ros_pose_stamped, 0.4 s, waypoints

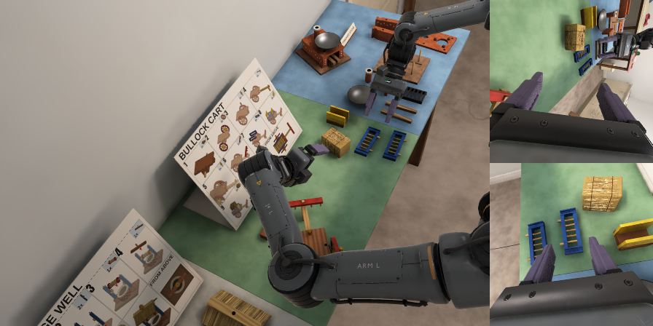R 440 -368 64, 2 71 -70, 100 -2 1, 58. L 506 -46 160, -17 -76 -63, -35 -56 75, 93. Base. Camera 141 681 1234, 39 -48 -79, -85 -51 -12
right_pose: {position: {x: 0.4397, y: -0.3680, z: 0.0635}, orientation: {x: -0.660, y: -0.646, z: -0.277, w: 0.267}}
right_gripper: {position: 0.0584}
left_pose: {position: {x: 0.5058, y: -0.0458, z: 0.1601}, orientation: {x: 0.882, y: -0.198, z: 0.002, w: 0.428}}
left_gripper: {position: 0.0928}
base: {forward: 0.0000, left: 0.0000, turn_left: 0.000}

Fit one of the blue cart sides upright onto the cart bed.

right_pose: {position: {x: 0.4395, y: -0.3470, z: 0.0207}, orientation: {x: -0.661, y: -0.646, z: -0.275, w: 0.266}}
left_pose: {position: {x: 0.5049, y: -0.0448, z: 0.1597}, orientation: {x: 0.882, y: -0.198, z: 0.002, w: 0.428}}
left_gripper: {position: 0.0922}
base: {forward: 0.0001, left: 0.0000, turn_left: 0.000}
